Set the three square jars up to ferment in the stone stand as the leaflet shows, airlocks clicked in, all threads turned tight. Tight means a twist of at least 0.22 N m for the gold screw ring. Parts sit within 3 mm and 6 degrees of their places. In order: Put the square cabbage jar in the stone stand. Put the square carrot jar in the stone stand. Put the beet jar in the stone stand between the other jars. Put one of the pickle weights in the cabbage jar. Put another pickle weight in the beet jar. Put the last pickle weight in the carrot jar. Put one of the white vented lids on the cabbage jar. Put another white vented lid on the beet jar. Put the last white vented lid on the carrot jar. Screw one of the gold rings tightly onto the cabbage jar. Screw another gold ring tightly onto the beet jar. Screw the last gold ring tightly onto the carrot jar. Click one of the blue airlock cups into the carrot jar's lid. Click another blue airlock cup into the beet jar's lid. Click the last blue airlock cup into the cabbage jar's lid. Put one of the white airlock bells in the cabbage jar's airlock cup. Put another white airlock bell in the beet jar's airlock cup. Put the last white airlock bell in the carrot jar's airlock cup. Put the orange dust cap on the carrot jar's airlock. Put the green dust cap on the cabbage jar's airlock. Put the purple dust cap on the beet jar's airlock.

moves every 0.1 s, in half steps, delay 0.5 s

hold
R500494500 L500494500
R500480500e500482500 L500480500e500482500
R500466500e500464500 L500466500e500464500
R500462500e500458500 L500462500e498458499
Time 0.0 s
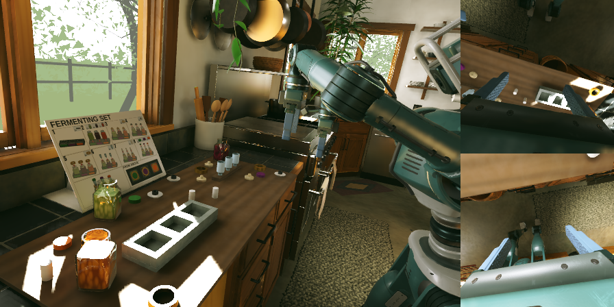C516 R591567508501600500536500593110e644523560 L546542454500600500465500407110e554505382

R500470500e500468500 L501470498e498468499
R500486500e500484500 L500486500
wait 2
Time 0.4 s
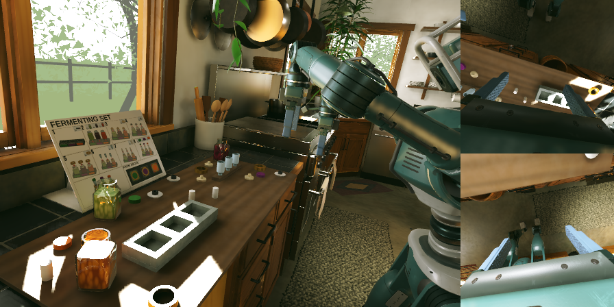C516 R591563508501600500536500593110e644519560 L546538454500600500465500407110e554501382

R500498500
hold
L500500497500498500494
L492508472500490500500
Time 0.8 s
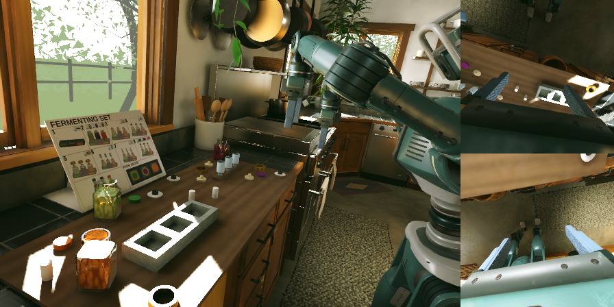C516 R591559508501600500536500593110e644515560 L546534453500600500465500407110e553497382

L483518443500480500500
L475528412500468500500
L470532394500458500500
L466536386500450500500
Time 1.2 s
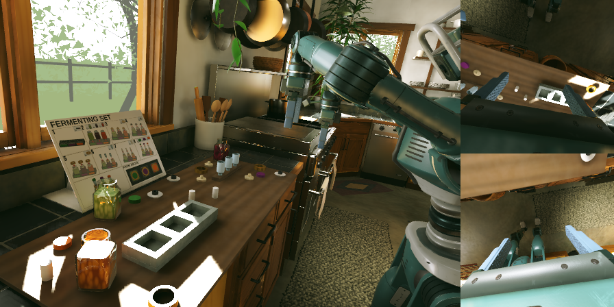C516 R591559508501600500536500593110e644515560 L546534453500600500465500406108e553497381

L468536388500446500500e522522401
L468536388498442499500e530522404
L468534388498440499500e533530410
L466536386500438500500e539530415
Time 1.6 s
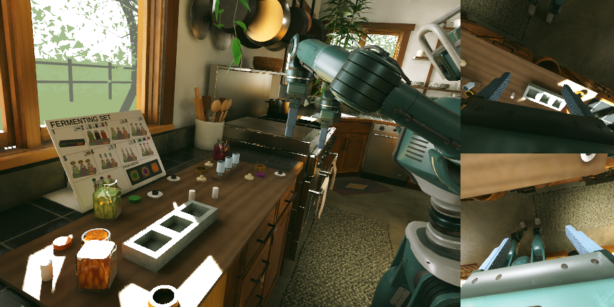C516 R591559508501600500536500593110e644515560 L541539436500600501487501401104e553501364

L466538386499436502500
L468536388499434502500
L468536388498432499500
L468536388500432500500
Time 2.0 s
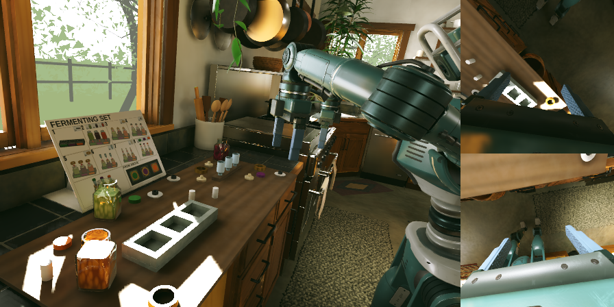C516 R591559508501600500536500593110e644515560 L535547412500600501530501405104e559507343

L466536386500432500500
L466536386500432500500
L468536388497432500500
L468536388497432500500
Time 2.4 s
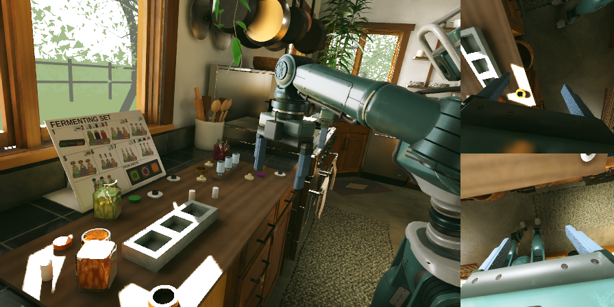C516 R591559508501600500536500593110e644515560 L528555387500600500572500431104e569514327

L468536388499434502500
L468536388499438502500
L466536386500440500500
L468536388500442500500
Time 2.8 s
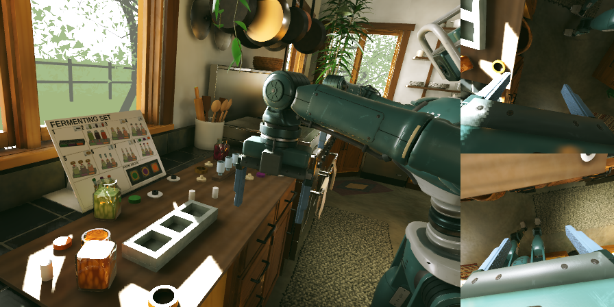C516 R591559508501600500536500593110e644515560 L521563362500600500597500475104e579521317

L468536388499444502500e500498503
L466536389499448502500
L467532395499454502500
L473530408499464502500
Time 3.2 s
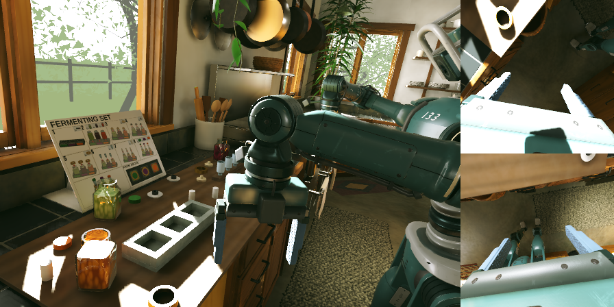C516 R591559508500600500536500593110e644515560 L514571337501600500597499524104e584524314

L476522429499474502500
L486512461499488502500
L494504489499498502500
hold
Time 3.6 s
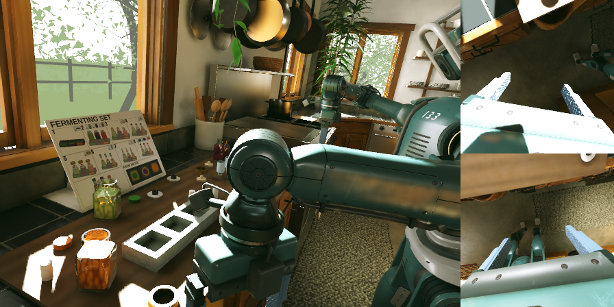C516 R591559508500600500536500593110e644514560 L507579313501600501580499560104e581524315

hold
hold
hold
hold
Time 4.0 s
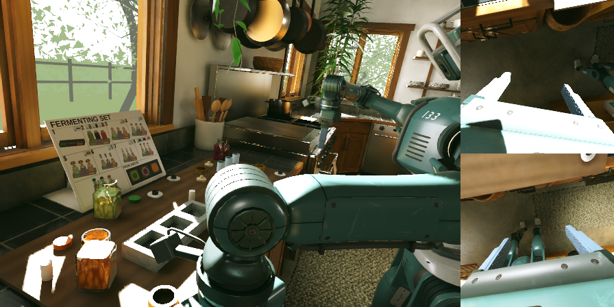C516 R591559508501600500536500593110e644514560 L505583303500600500572500569104e577524318

L499500502
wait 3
B501501498
B503502490
B506505479
B510508467
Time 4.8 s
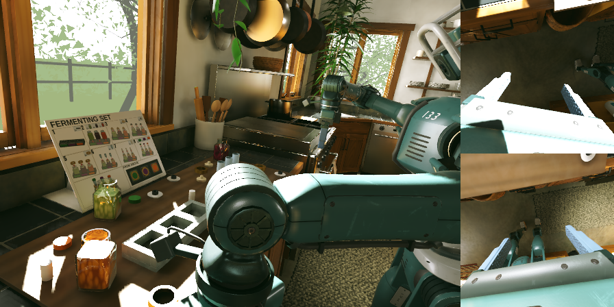C516 R591559508501600500536500593110e644514560 L504583303500600500573500569104e577524318

B513511456
B516514447
B519516439
B521516432
B523517426
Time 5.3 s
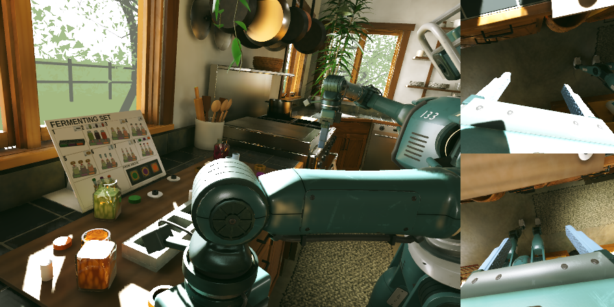C516 R593559510500600500540500592110e649514559 L497582309500600500576500565104e568524322

B523518423
B524519423
B524519423
B523518425
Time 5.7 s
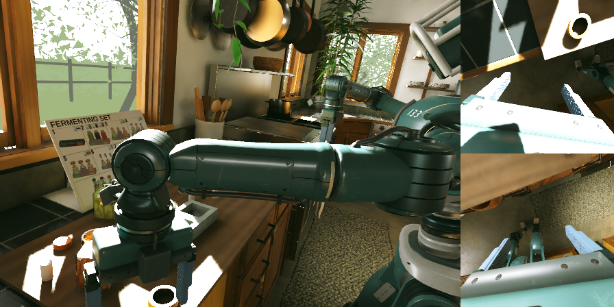C516 R598559517500600500555500584110e663514556 L470583335500600500585500552104e541524337

B521517429
B520515435
B518514442
B515512451
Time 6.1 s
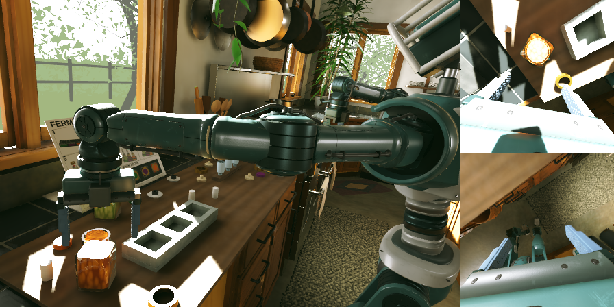C516 R607559525500600500572500569110e679514548 L441583378500600500595500531104e510524363

B511509462
L501498498 B508507473
B504504484
hold
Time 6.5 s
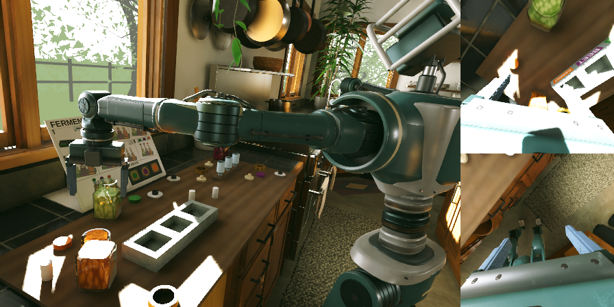C516 R617559530500600500585500552110e692514538 L424583421500600500599500510104e489524391

hold
hold
hold
hold
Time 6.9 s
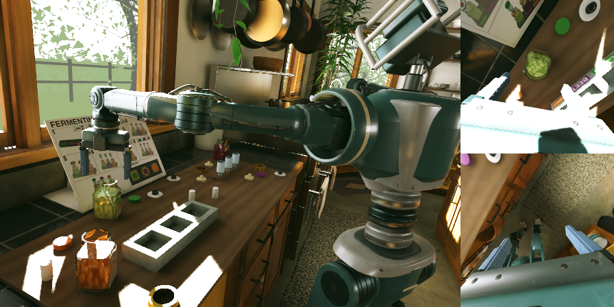C516 R623559532500600500590500543110e697514533 L419582444500600500600500500104e482524405

hold
hold
hold
hold
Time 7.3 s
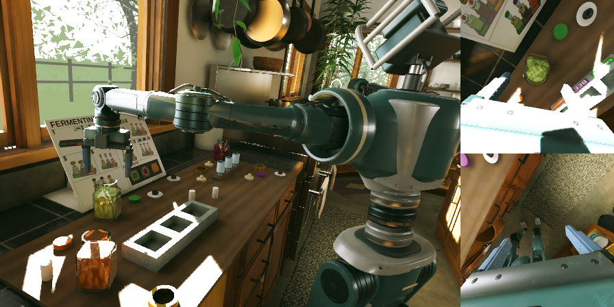C516 R623559532500600500590500543110e697514533 L419582445500600500600500499104e482524405

hold
L500500497
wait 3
L497532503
L496562505
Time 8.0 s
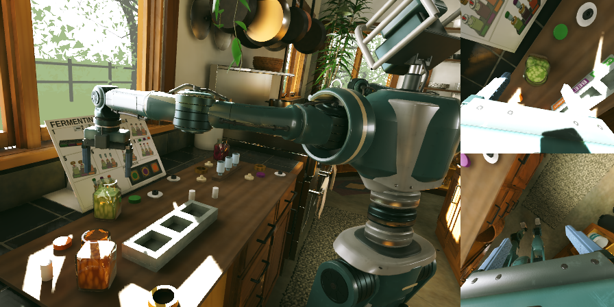C516 R623559532500600500590500543110e697514533 L419583445500600500600500499104e482524405

L497574503
L497568503500498500500
L500554500
L500538500500500500460
L500518500500500500460
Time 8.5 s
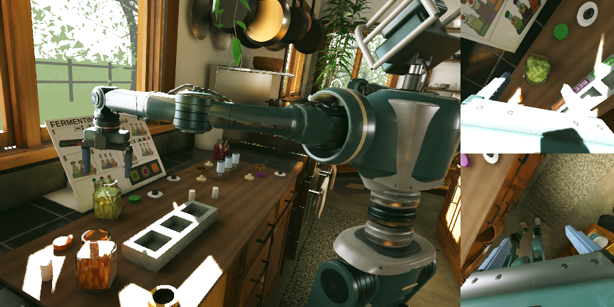C516 R623559532500600500590500543110e697514533 L419587445500600500600500499104e482526406

L500504500500500500460
L500500500502500501465
hold
L500500500500500500500
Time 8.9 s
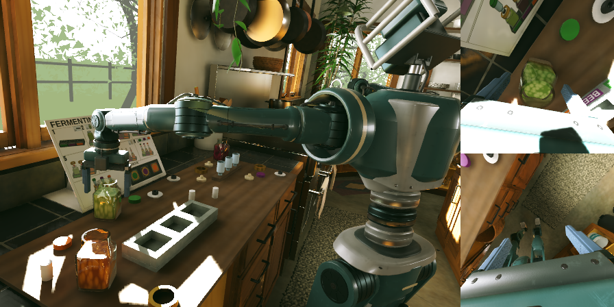C516 R623559532500600500590500543110e697514533 L418600445500600500600500500104e481530409

hold
hold
L503496500
L510472501500502500500
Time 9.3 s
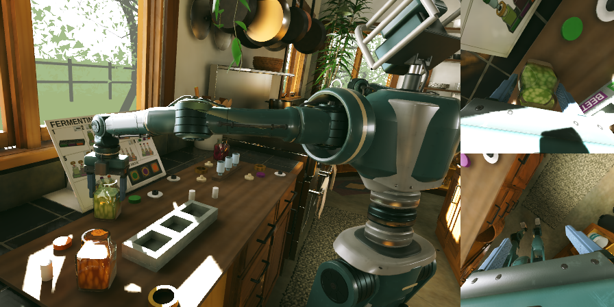C516 R623559532500600500590500543110e697514533 L418602445500600500600500500068e481530409

L524448502500504500500
L556442506500508500500
L584448507500514500500
L600460507501518498500
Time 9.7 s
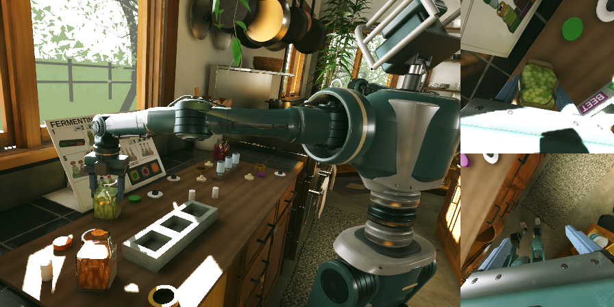C516 R623559532500600500590500543110e697514533 L418602445500600500600500500066e481530409

L610472508501522498500
L617480508500526497500
L618482510500526497500
L617484508501526498500
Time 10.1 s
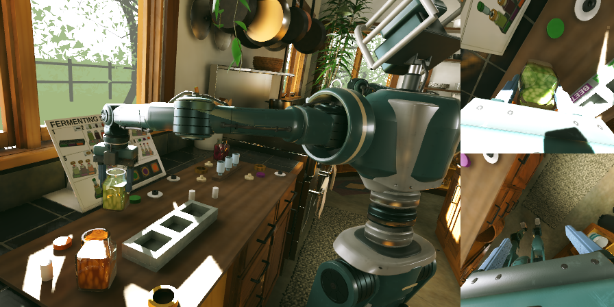C516 R623559532500600500590500543110e697514533 L429591446499600500600501493066e484527396

L617486508500526500500
L611492509498522499500e513506479
L601500508500518497500e510508488
L577512506500512497500e505504491
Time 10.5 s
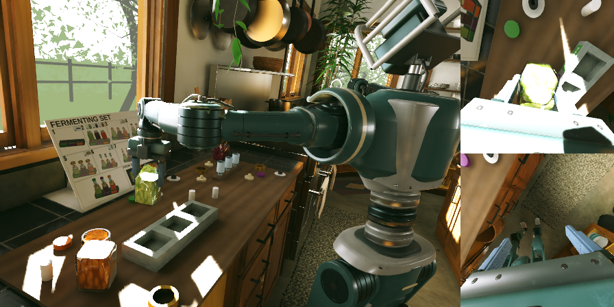C516 R623559532500600500590500543110e697514533 L453587448499600500597501476066e489527382

L553520503500508497500e503502500
L527518502
hold
hold
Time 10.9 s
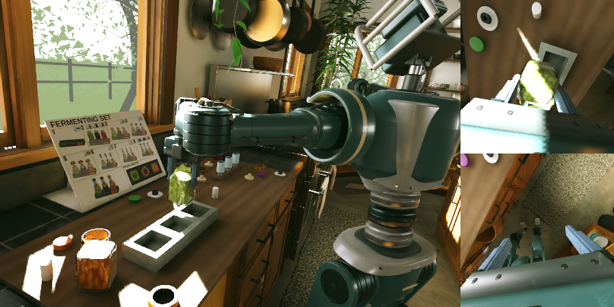C516 R623559532500600499590500543110e697515533 L477586450499600500592501460066e492528377

hold
hold
hold
hold
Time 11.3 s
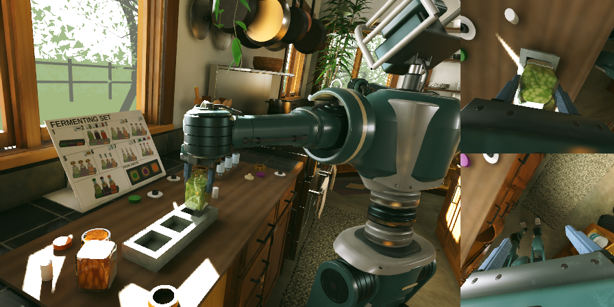C516 R623559532500600500590500543110e697514533 L484589450500600500590500457066e492529377

L500498500
L497502497500500503500
L495506496
L500508497
L501508498
L501508498
L500508500
L500508500
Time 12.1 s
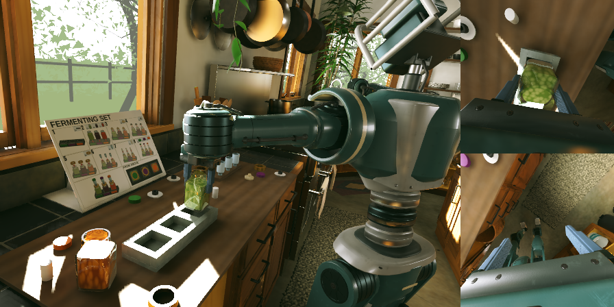C516 R623559532500600500590500543110e697514533 L483590450499600500590501457066e492529376

L500508500
L500508500
L502508501
L502508501
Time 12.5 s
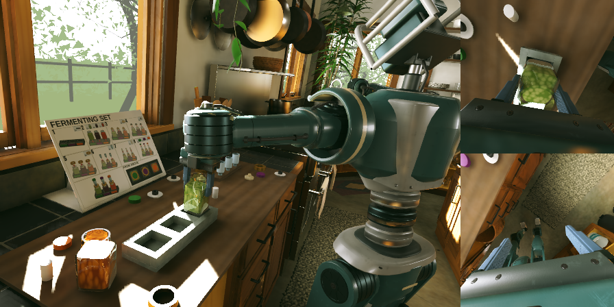C516 R623559532500600500590500543110e697514533 L483592450499600500590501457066e492529376

L500508500
L501508498
L501508498
L500508500
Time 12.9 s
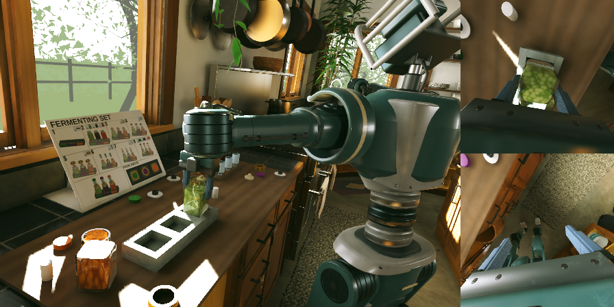C516 R623559532500600500590500543110e697514533 L483595450499600500590501457066e492528377

L500508500
L500504500
hold
hold
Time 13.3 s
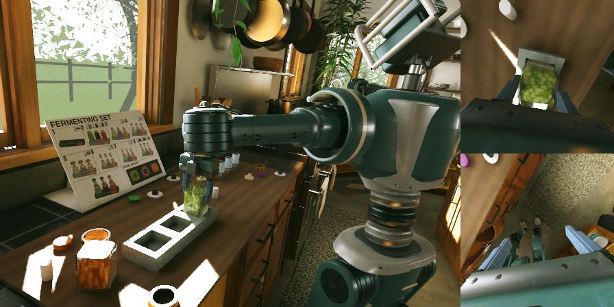C516 R623559532500600500590500543110e697514533 L483597450499600500590501457066e491528377

L500498500
hold
hold
hold
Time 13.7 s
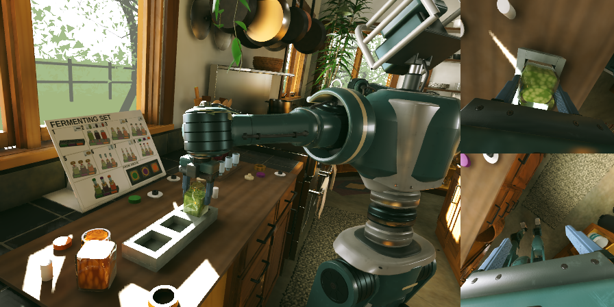C516 R623559532500600500590500543110e697514533 L483599450499600500590501457066e491528377

L500496500
hold
hold
hold
L500500500500500500512
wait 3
L501494498
L501470498
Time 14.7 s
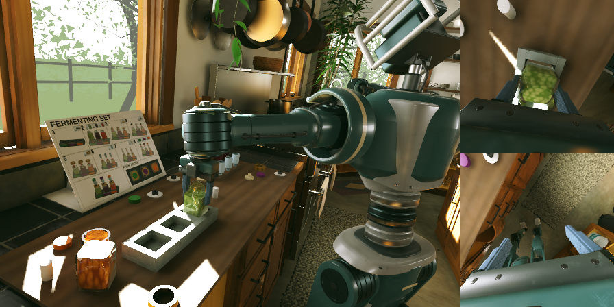C516 R623559532500600500590500543110e697514533 L483599450499600500590501457066e491528377

L500444497500500497500
L492422485500498497500
L478418468500494500500
L460442436500486500500
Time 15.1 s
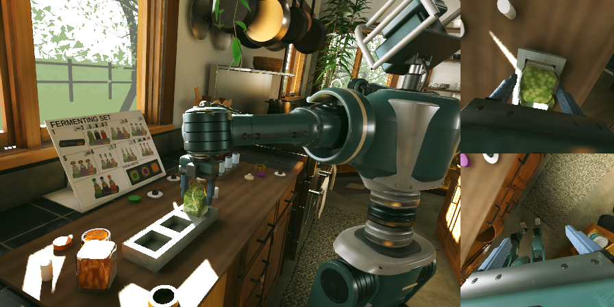C516 R623559532500600500590500543110e697514533 L483598450499600500590501457078e491528377

L445474410500480500500e547516440
L437494401498476499500e547520445
L437500401498472499526
L437502401499470502500
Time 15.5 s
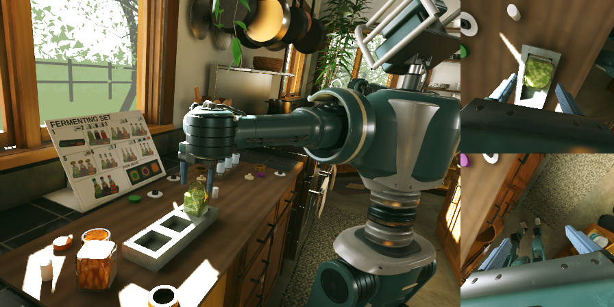C516 R623559532500600500590500543110e697514533 L481583446500600500591500459078e494529373

L437502398499470502500
L437502398499470502500e529506475
L437502398499470502500e524510481
L437504401500472500500e516504487
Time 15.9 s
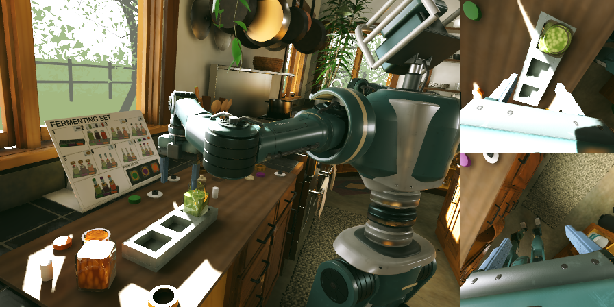C516 R623559532500600500590500543110e697514533 L469580426501600501597499475081e504532361

L439504402500474500500e508500494
L442508408499478502500e501496498
L447510417499482502500e493500505
L460516439499486502500
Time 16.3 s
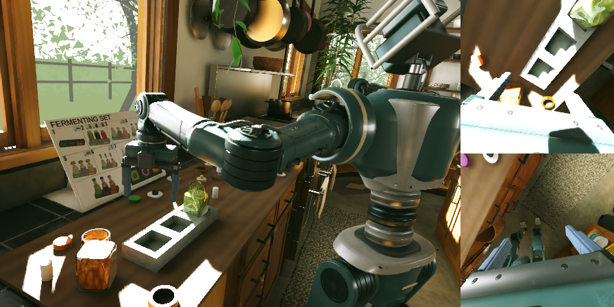C516 R623559532500600500590500543110e697514533 L456580404500600500600500498104e511533355

L475520462499492502500
L486514483
L495504496
hold
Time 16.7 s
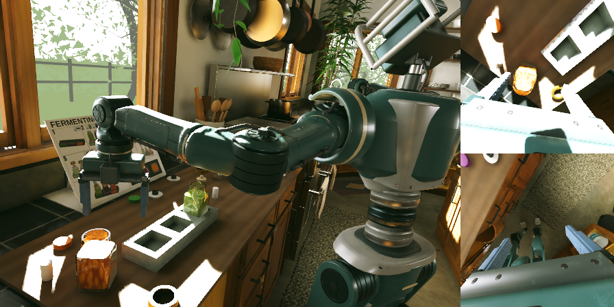C516 R623559532500600500590500543110e697514533 L443582383501600501599499515104e511533355

hold
hold
hold
hold
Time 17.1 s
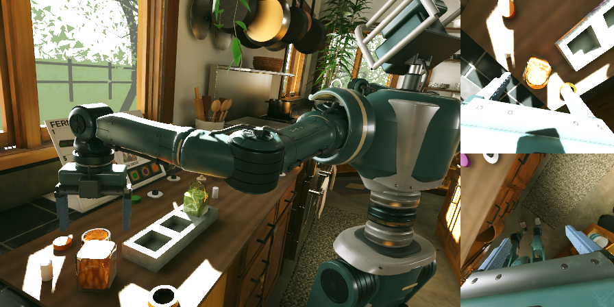C516 R623559532500600500590500543110e697514533 L440585378500600500598500519104e511533355

hold
L500504500
L500528500500510500500
L498552499500518500500
L498564499500514500500
L500562500e497512503
L500548500e500516503
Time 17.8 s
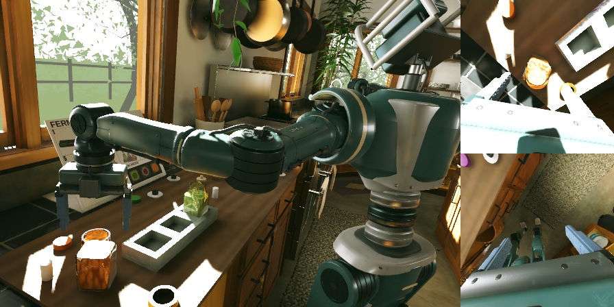C516 R623559532500600500590500543110e697514533 L440585378500600500598500518104e511533355

L501532498499500502460
L500516500499500502460
L500504500500500500460
L500500500500500500466
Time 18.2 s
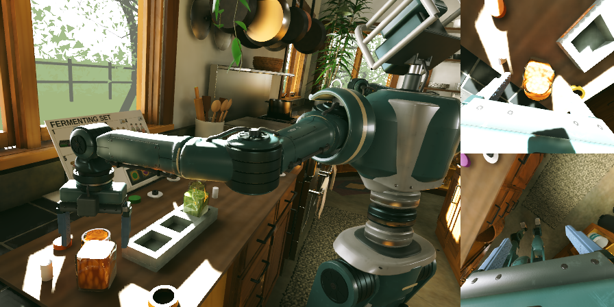C516 R623559532500600500590500543110e697514533 L440597378500600500600500509104e510535356

hold
hold
hold
hold
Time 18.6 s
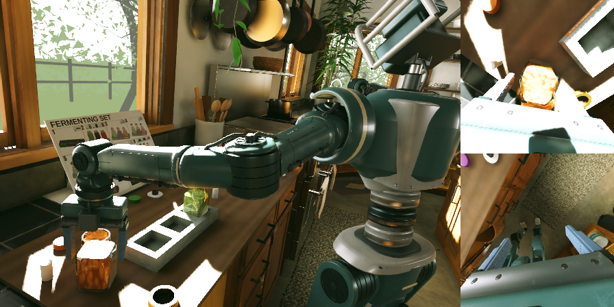C516 R623559532500600500590500543110e697514533 L440602378500600500600500509080e510536356

L500494500
L502472501
L506444511500504500500
L525428532500514500500e512490489
L545426555501526498500e517492486
L558448571501540498500e516496487
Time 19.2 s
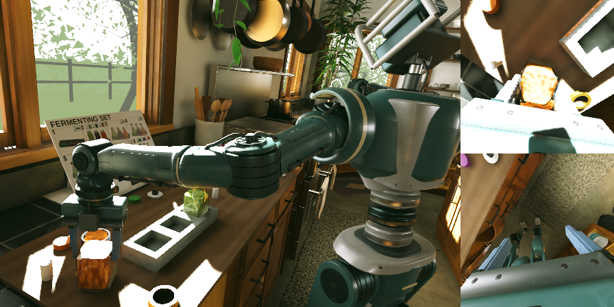C516 R623559532500600500590500543110e697514533 L440602378500600500600500509066e510536356

L565476580500550500500e513500491
L567496579500550500500e507498495
L560506571501544498500e500498500
L546516553501530498500e499504502
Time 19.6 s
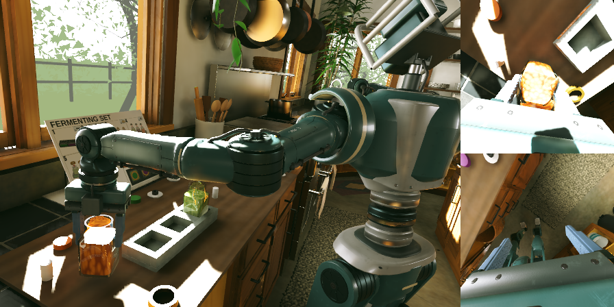C516 R623559532500600500590500543110e697514533 L444590383500600500600500502066e513534354

L530520536501516498500
L516512519500508500500
L505502507
L502496501500500500500
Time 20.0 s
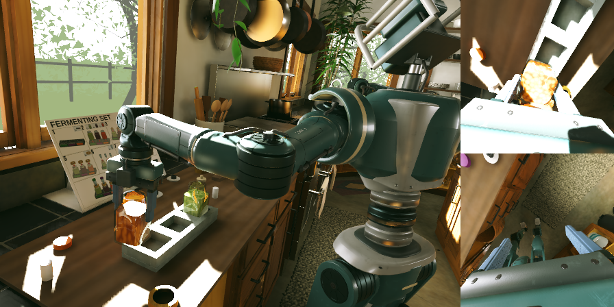C516 R623559532500600500590500543110e697515533 L457586399499600499595500468066e515533352

hold
hold
hold
hold
